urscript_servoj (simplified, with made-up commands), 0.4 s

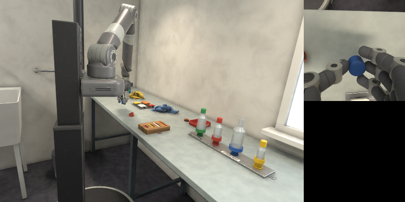R joints -56 44 13 113 -22 23 -29, 246 481 85, -2 11 -99, -23 97 11, 26, tips 0 -21 175, 30 16 176, 0 28 178, -30 17 176. Torso joints 859. Base. Camera 22 -997 482, 29 92 -25, 96 -28 7
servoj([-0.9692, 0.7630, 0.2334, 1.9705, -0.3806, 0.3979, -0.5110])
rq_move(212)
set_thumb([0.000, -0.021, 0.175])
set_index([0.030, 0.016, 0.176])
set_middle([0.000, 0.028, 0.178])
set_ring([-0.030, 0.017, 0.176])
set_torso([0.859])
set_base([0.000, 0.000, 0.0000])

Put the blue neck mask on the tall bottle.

servoj([-0.7306, 0.6544, 0.2844, 2.1432, -0.3934, 0.3483, -0.6490])
rq_move(237)
set_thumb([0.000, -0.011, 0.172])
set_index([0.030, 0.016, 0.177])
set_middle([0.000, 0.014, 0.174])
set_ring([-0.030, 0.016, 0.175])
